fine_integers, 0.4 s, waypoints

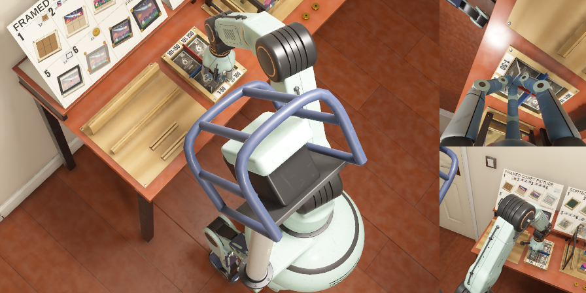R 400 -80 76, -7 1 -100, 98 19 -7, 0, tips 0 -9 146, 6 4 146, -6 3 146. Base. Camera -124 543 1675, 20 -29 -94, -63 -77 10
40050,-7983,7608,-19664,-23756,614,0,0,-871,14584,605,379,14605,-572,340,14618,0,0,0

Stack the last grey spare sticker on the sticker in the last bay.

40049,-7981,7526,-19655,-23757,610,483,0,-1216,14604,929,588,14615,-907,553,14633,-5,17,-1
